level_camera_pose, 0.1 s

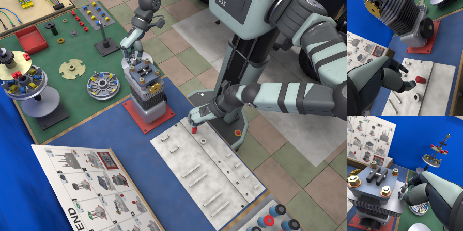R -104 658 562, 20 86 -46, -91 0 -41, 1, tips 8 30 103, 14 51 105, 5 36 56, -9 34 50. L 115 789 409, 0 100 0, 99 0 13, 16, tips 13 -20 104, 13 -59 106, 5 -37 63, -8 -34 55. Base. Camera 880, 3 88 48, 100 -4 0
R474664390520586454409500459001t500500500i500500500m500500500r500500500 L529697352500600500599500513016t500500500i500500500m500500500r500500500 B500500500

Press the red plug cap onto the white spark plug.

R474665391512587452403500475000t511526487i505473486m500500498r500501498 L529697352500600500599500513015t501500500m500500501
